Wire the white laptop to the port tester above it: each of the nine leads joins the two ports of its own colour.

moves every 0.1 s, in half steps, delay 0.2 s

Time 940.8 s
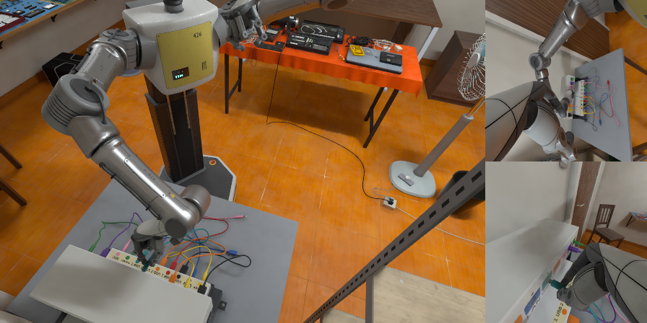C549 R439685318490590458402499521000t517539634i517561635m507548568r489546560e411592368 L505587431530586460587493549016t516472622i517426624m507453580r489456571e579572509

Rt508527489
Rt508527489
Rt508527489
R497498501t508527489
Rt508527489
R496500500t508527489
R496498498t508527489
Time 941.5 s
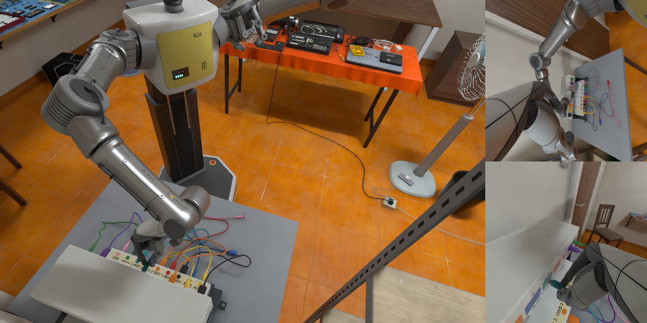C549 R439685318490591460402499521000t517539634i517561635m507548568r489546560e411592368 L505587431530586460587493549016t516472622i517426624m507453580r489456571e579572509

R496498498t508527489
R499498497t508527489
R497498497t508527489
R497498497t508527489
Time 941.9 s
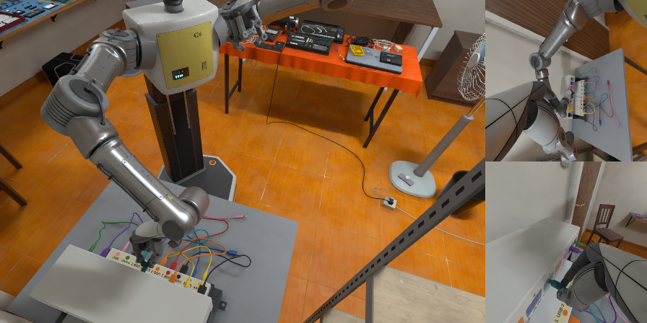C549 R439685318490591460402499521000t517539634i517561635m507548568r489546560e410592368 L505587431530586460587493549016t516472622i517426624m507453580r489456571e579572509

Rt508527489
Rt508527489
Rt508527489
Rt508527489
Rt508527489
R497500497t508527489
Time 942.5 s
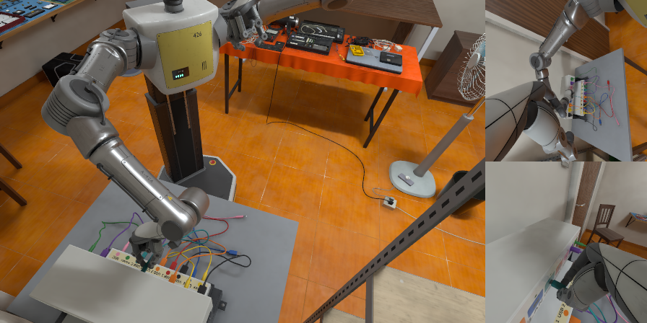C549 R439685317490591460402499521000t517539634i517561635m507548568r489546560e410592368 L505587431530586460587493549016t516472622i517426624m507453580r489456571e579572509

R495500496t508527489
R494500493t508527489
R494498493t508527489
R494498493t508527489
R495498491t508527489
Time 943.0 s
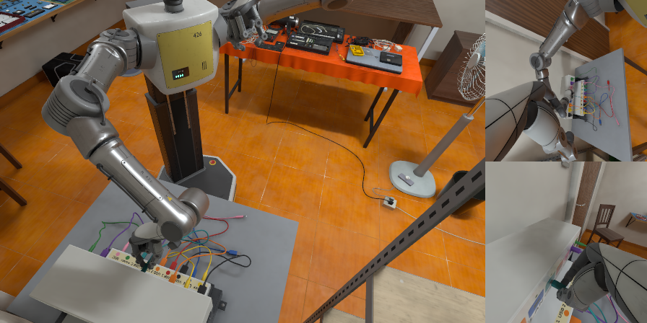C549 R439685317490591460402499521000t517539634i517561635m507548568r489546560e410592368 L506587431530586459587493549016t516472622i517426624m507453580r489456571e579572509

Rt508527489
R495500491t508527489
R493500490t508527489
R494500489t508527489
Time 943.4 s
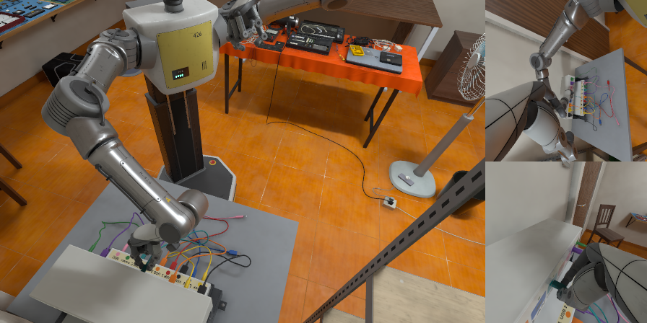C549 R438685316490591460402499521000t517539634i517561635m507548568r489546560e410593368 L506587431530586459587493549016t516472622i517426624m507453580r489456571e579572509

Rt508527488
R492502488t508527488
Rt508527489
Rt503526489i506472487
